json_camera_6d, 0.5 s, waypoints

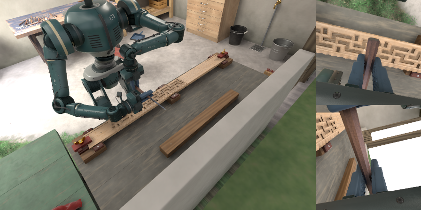R -39 -59 876, 79 -48 38, -6 -68 -73, 11. L -121 -96 917, 6 68 73, 76 -51 41, 15. Base. Camera 1576, -6 -69 -73
{"right": {"position": [-0.039, -0.059, 0.876], "rotation": [-0.610, -0.554, 0.566, -0.064, -0.678, -0.732], "gripper": 0.011}, "left": {"position": [-0.121, -0.096, 0.917], "rotation": [-0.652, -0.529, 0.543, 0.755, -0.513, 0.408], "gripper": 0.015}, "base": [0.000, 0.000, 0.000]}

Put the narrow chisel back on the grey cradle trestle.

{"right": {"position": [-0.039, -0.059, 0.876], "rotation": [-0.611, -0.554, 0.566, -0.064, -0.678, -0.732], "gripper": 0.049}, "left": {"position": [-0.122, -0.096, 0.917], "rotation": [-0.648, -0.537, 0.540, 0.760, -0.508, 0.407], "gripper": 0.000}, "base": [0.000, 0.000, 0.000]}
